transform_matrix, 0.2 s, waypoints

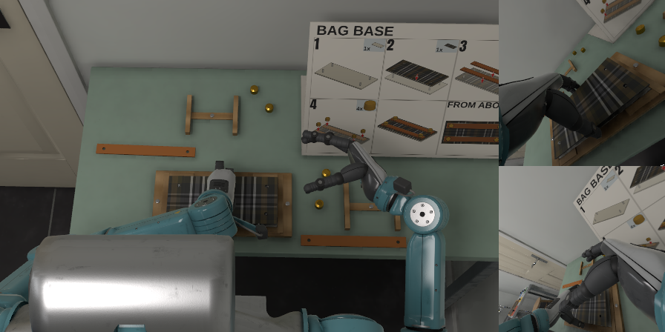R 433 -211 188, -1 100 -5, 97 0 -26, 96, tips 15 -12 123, 21 106 124, 4 106 125. L 405 -52 33, -2 5 -100, -100 0 2, 96, tips 15 0 126, 22 -112 121, 4 -112 124. Base. Camera -52 -124 1310, 39 2 -92, 3 -100 -1
right matrix: 0.258 0.966 -0.012 0.433 0.050 -0.001 0.999 -0.211 0.965 -0.258 -0.049 0.188; gripper: 0.096; thumb: 0.015 -0.012 0.123; index: 0.021 0.106 0.124; middle: 0.004 0.106 0.125
left matrix: 0.001 -1.000 -0.021 0.405 -0.999 -0.002 0.048 -0.052 -0.048 0.021 -0.999 0.033; gripper: 0.096; thumb: 0.015 0.000 0.126; index: 0.022 -0.112 0.121; middle: 0.004 -0.112 0.124
base: 0.000 0.000 0.000

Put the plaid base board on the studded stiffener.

left matrix: 0.001 -1.000 -0.022 0.405 -0.999 -0.002 0.047 -0.052 -0.048 0.022 -0.999 0.027; gripper: 0.082; thumb: 0.015 -0.008 0.127; index: 0.021 -0.109 0.122; middle: 0.004 -0.108 0.124
